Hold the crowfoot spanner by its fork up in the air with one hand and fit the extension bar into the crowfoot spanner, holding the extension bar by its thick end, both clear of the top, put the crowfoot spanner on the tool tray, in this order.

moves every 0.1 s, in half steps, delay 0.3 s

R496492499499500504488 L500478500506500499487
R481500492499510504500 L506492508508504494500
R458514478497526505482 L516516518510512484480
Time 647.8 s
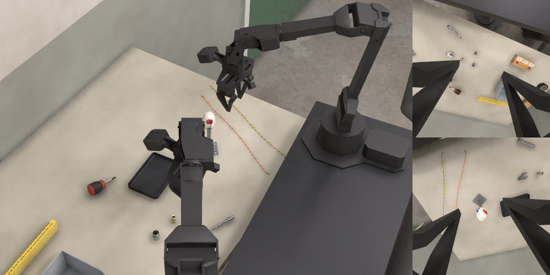C545 R527820605501600500457501410066 L498806513500600499456499410066

R433536460495546505500 L529544536513520470500
R413558442495562505489 L537566552518526459487
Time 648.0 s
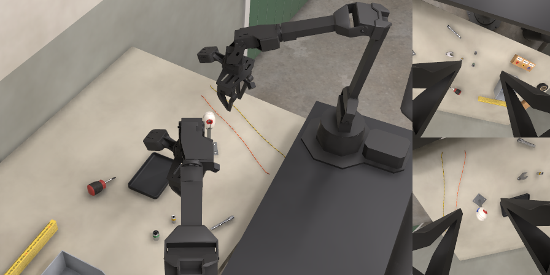C545 R527820605501600500457500410054 L498806513500600499456499410053

R407574431493572503500 L542584567524526450500
R407584423493576503500 L544590576532524444500
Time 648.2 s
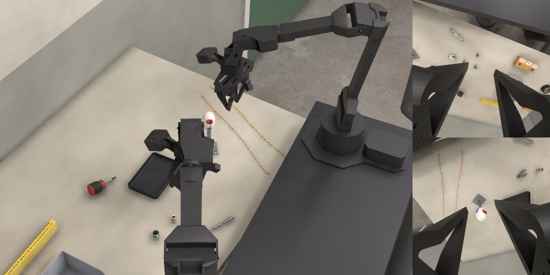C545 R523822603500600499447499415042 L500809515506600502452504412040

R413590418493578503500 L539592585541516440500
R418594413494580501500 L532590592545508439500
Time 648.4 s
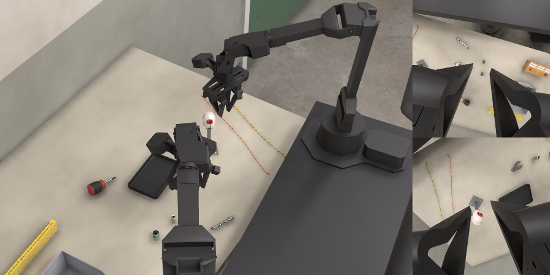C545 R517828598500600498431498428031 L504815520519598505446515417027

R427600409492580500500 L515584594549496442500
R436604407492578500500 L497576592549486450500
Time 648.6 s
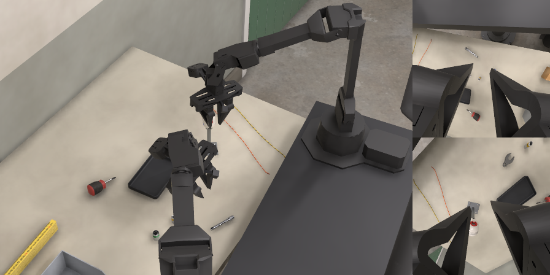C545 R510835593500600497417498445031 L507823526535593512444531423027

R444604409492576498500 L481562580542478461500
R451604410494572499500 L474548566534474471500
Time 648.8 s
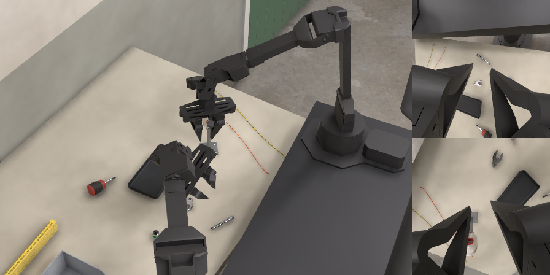C545 R506841588500600496408498460031 L509829531546587519447544427027

R459592420494564499500 L475530545523478481500
R469576433496552499500 L483512529
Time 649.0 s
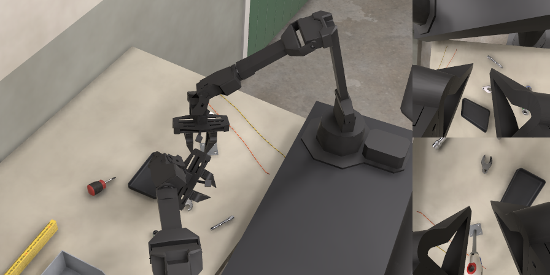C545 R502849581499600494402498481031 L510835538556577531456560433027

R475552449496536501500
L496492507505496497500
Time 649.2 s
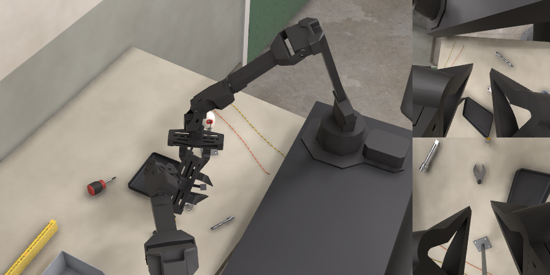C545 R499857575500600493400500501031 L508840543559569541465568435027

hold
L497490503
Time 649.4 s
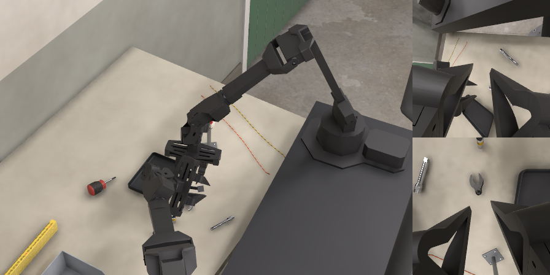C545 R497864570500600492401501516031 L506841545560566545469571436027

hold
R493502496500500502500 L499478506506500499500
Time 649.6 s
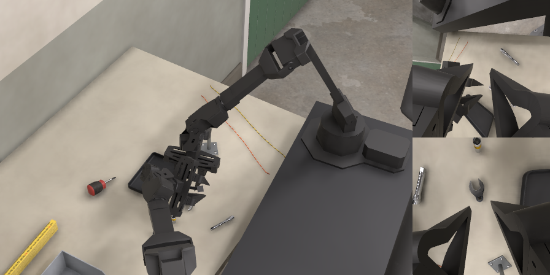C545 R497867568500600492402502520031 L506842545560566546470571436027

R500516500 L501462506508500500500
R502530500498500500500 L501456506
R504540501 L501456506508500500500
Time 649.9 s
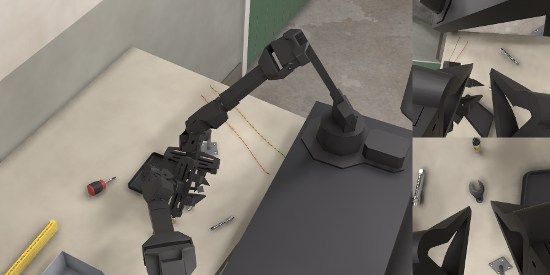C545 R497867568500600492402502521031 L506842545560566546470571436027

R502542499
R501540494498500500500
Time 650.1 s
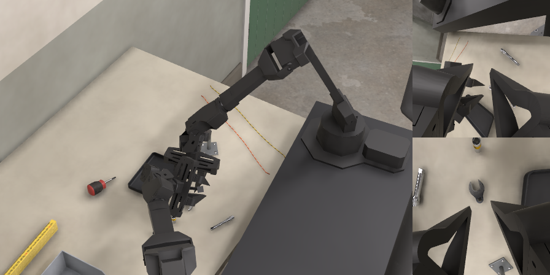C545 R497868568500600492402502521031 L506842545560566546470571437027

R496532491
R488522489499498504500
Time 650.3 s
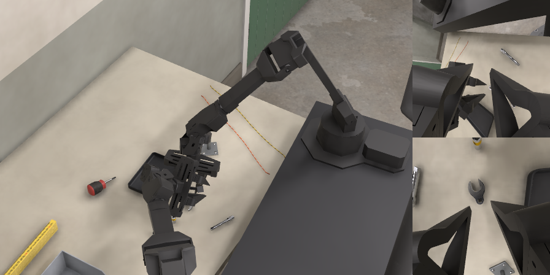C545 R497872568501600491402502521031 L506842545560566546470571437027

R484510488
R482500490
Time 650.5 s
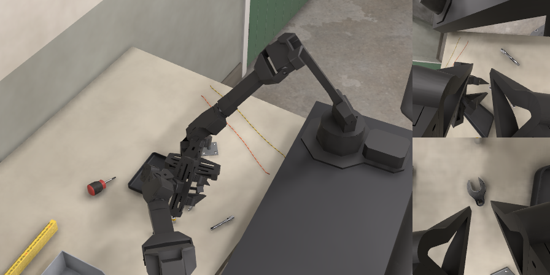C545 R497874568501600491402503521031 L506842545560566546470571437027

hold
hold
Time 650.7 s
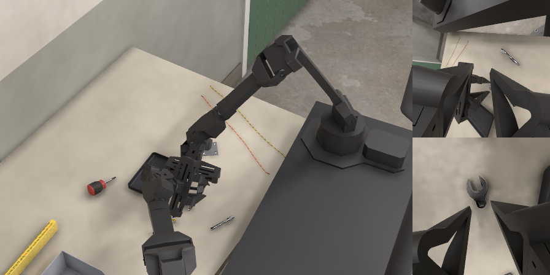C545 R498877568502600491402504521031 L506842545560566546470571437027

R487492495499500504469
hold
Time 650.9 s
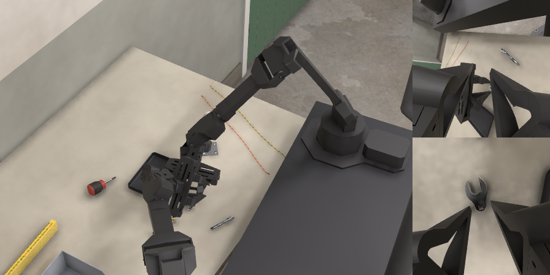C545 R497878567501600491402503520031 L506842545560566546470571437027

hold
hold
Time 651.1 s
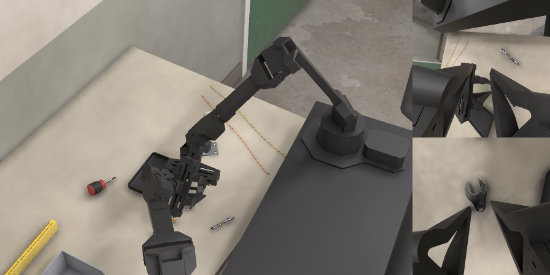C545 R497878567501600491402503520031 L506842545560566546470571437027

R489492495
R489474495499500506500 L498468508506498499500
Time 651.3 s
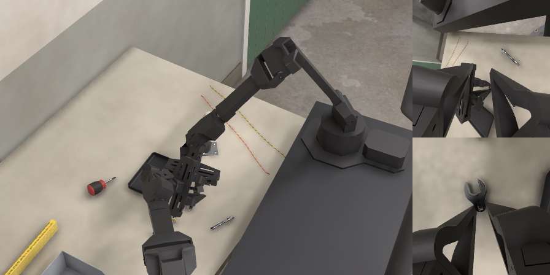C545 R497878567501600491402503520014 L506842545560566546470571437027

R490446498496502507500 L496486507505496495500
R504420493488506505500 L495496511506492493500
R524396487477512503500 L491504512506488493500
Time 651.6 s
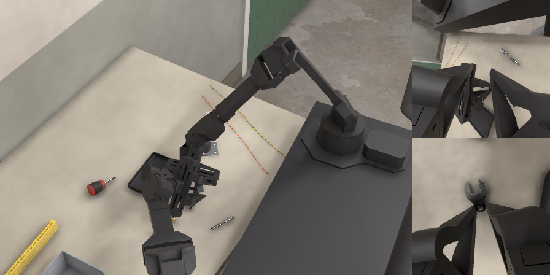C545 R497878567501600491402503520014 L506842545560566546470571437027

R543384473459520501500 L489508514504486493500
R566386462443530499500 L489506514504488493500
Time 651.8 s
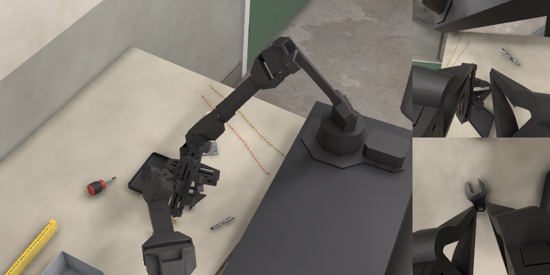C545 R498878567502600491402504521014 L507841545560565546471572437027

R572394457434538501500 L489504514504488493500
R563404459436544503500 L489502512503490495500
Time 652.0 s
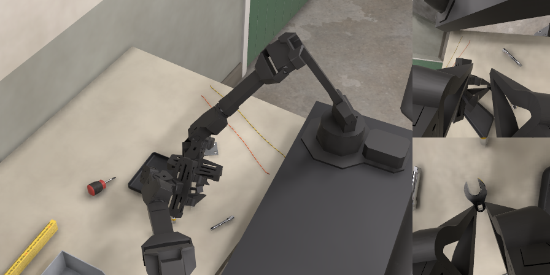C545 R500872566503599486403506523014 L506843546560563549475573437027

R543416467447544506500 L489500510503490495500
R528430478459538509500 L492498508
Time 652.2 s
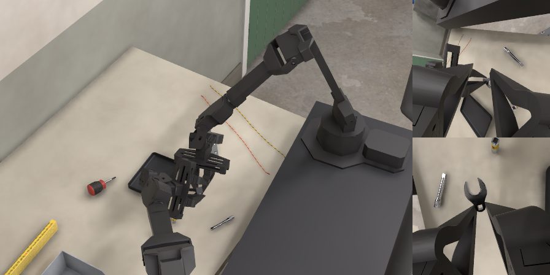C545 R507866563504596471405513529014 L506844547560562551478574436027

R513444487471528510500 L492496506
L495494505502496499500
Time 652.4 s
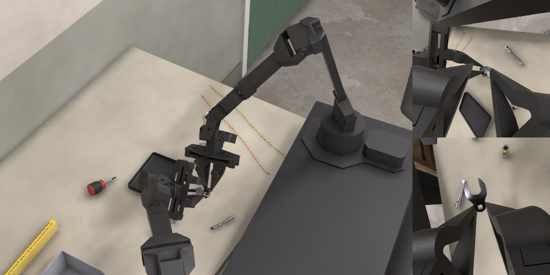C545 R513861560501590456409519536014 L505845548559561552480574436027

hold
hold
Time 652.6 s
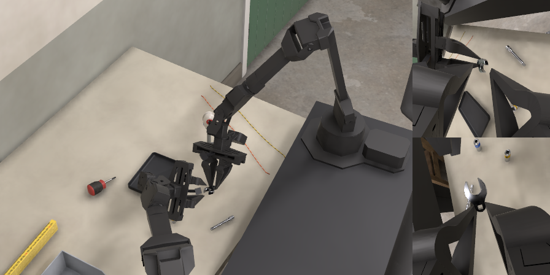C545 R516858558496585447413523543014 L505845548559560553482574436027

L497490503505498497500
R490478500499502506500 L504492509514498493500
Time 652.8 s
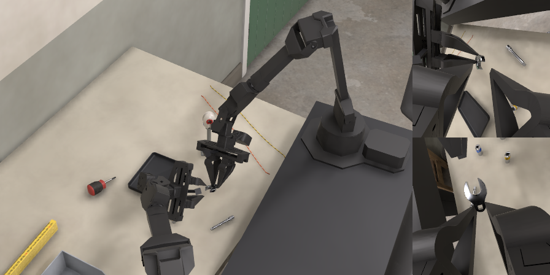C545 R517856558494582444414525545014 L504846548559560554483574435027

R490482498501500506500 L511494515524496485500
L517502525531492481500
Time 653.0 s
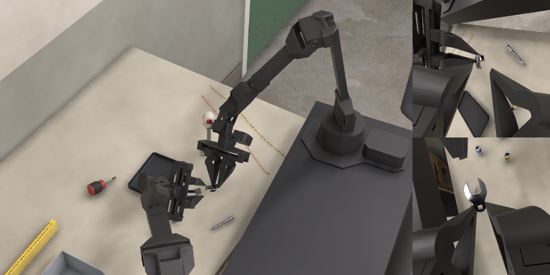C545 R517856558493582443415525546014 L504846548559560554483574435027

L517510531534486479500
R490482498499500506500 L516516535528484484500
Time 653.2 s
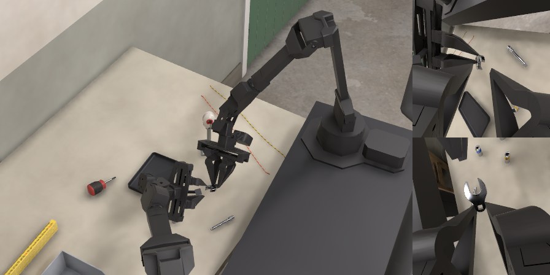C545 R517856558493582443415525546014 L505846549560558556484577438027

L518516535521486489500
L518506535516490493500
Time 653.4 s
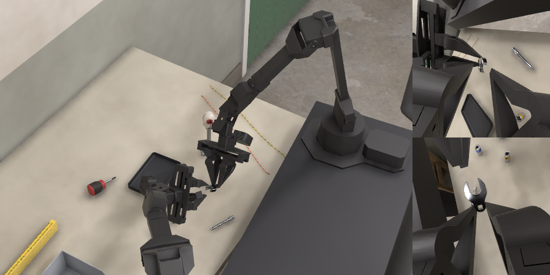C545 R517856558493582444415525546014 L506847550562550561489582444027

L518496535
L515484532509496498500
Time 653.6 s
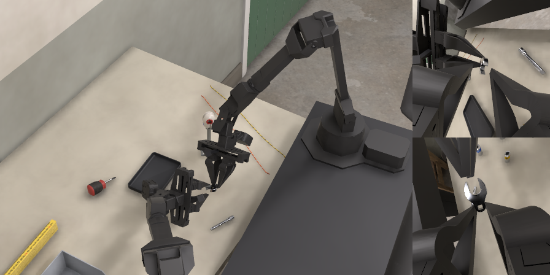C545 R517856558494582444415525546014 L507849553561542567494587451027

L512480527
hold
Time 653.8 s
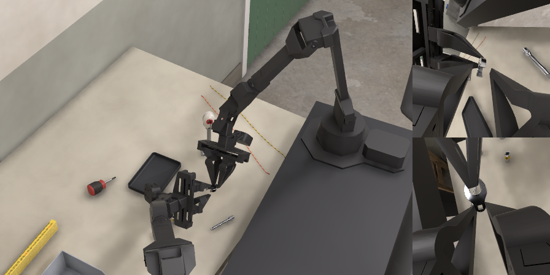C545 R517856558494582444415525546014 L509851554560540570497588453027

hold
L504480511
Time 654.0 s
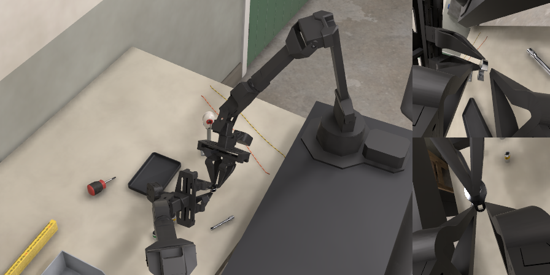C545 R517856558494582444415525546014 L510851556560539570498589454027

hold
L502480509504500499473
